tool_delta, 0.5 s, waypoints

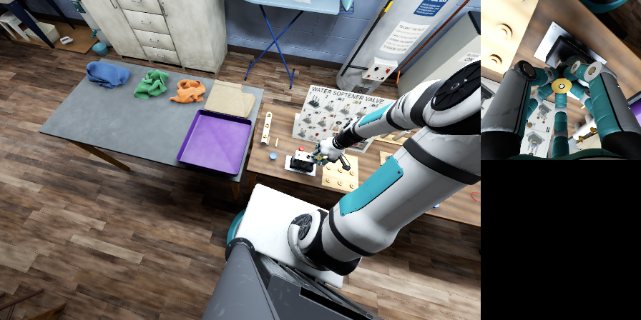R 384 738 331, -9 100 3, -82 -9 56, 22, tips 0 -19 146, 19 -6 146, 12 15 146, -11 15 146, -17 -5 145. Base. Camera 1674, 0 92 40, 100 0 0

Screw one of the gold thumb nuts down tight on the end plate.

R501500499500501622485t500512494i483505490m489486490r510487491l514504492 B500500500
